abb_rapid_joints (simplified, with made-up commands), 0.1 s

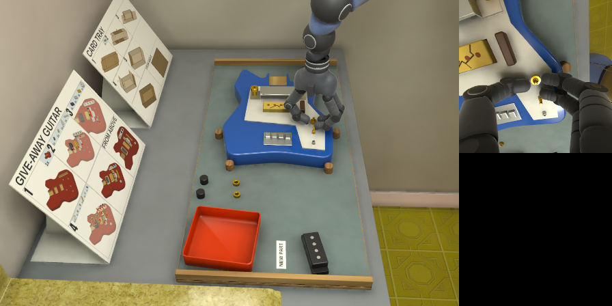R joints 121 46 -122 116 -74 16 -22, 686 -291 60, -1 1 -100, -100 5 1, 16, tips 0 -20 159, 15 19 160, -15 18 160. Torso joints 545. Base. Camera 490 762 911, 29 -68 -67, -93 -35 -5
MoveAbsJ [121.2,46.5,-121.9,115.7,-73.5,15.7,-21.9], v10, fine, tool0;
g_MoveTo 15.8;
Set_thumb [0.0,-20.0,158.7];
Set_index [15.2,18.7,160.2];
Set_middle [-15.2,18.0,160.0];
Set_torso [545.4];
Set_base [0.0,0.0,0.0];

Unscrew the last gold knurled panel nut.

MoveAbsJ [120.7,46.5,-121.2,115.7,-74.3,15.3,-13.9], v30, fine, tool0;
g_MoveTo 6.0;
Set_thumb [0.0,-14.8,158.6];
Set_index [15.2,14.2,160.2];
Set_middle [-15.2,13.0,160.0];
